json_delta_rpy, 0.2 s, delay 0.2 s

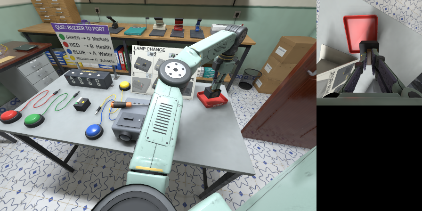R 583 -565 145, -1 0 -100, -98 21 1, 11. Base. Head -27 45. Camera 229 -37 541, 63 -32 -71, -45 -89 0

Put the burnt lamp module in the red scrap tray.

{"arm": {"position": {"x": -0.1, "y": -1.0, "z": -0.9}, "rotation": {"roll": 0.1, "pitch": 0.2, "yaw": 0.3}, "grip": 0.00}}
